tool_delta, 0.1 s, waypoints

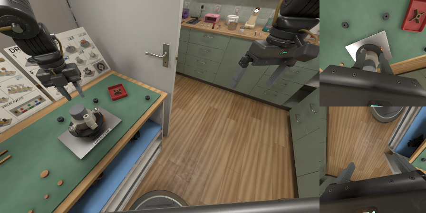R 296 235 313, 0 100 0, -100 0 -6, 110. L -341 331 359, 1 100 -1, 92 0 39, 38. Camera 1360, 0 74 67, 100 0 0

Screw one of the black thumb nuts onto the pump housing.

R501501500500500500500 L570518553500501435500
